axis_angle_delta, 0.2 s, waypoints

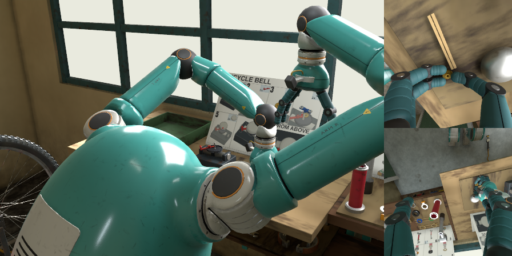R 404 -172 282, 0 0 -100, 0 100 0, 126, tips 0 -75 146, 12 74 147, -12 74 147. L 461 -12 15, -1 0 -100, 96 -27 -1, 7, tips 0 13 129, 12 -11 130, -12 -11 131. Base. Camera -365 -621 603, 63 70 -35, 74 -68 -3

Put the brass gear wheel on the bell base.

right position: 0.0 0.0 0.0
left position: 0.1 0.4 1.3; gripper: 0.0; thumb: 0.0 -0.3 -0.1; index: 0.0 0.2 -0.1; middle: 0.0 0.1 -0.1
base: 0.0 0.0 0.0
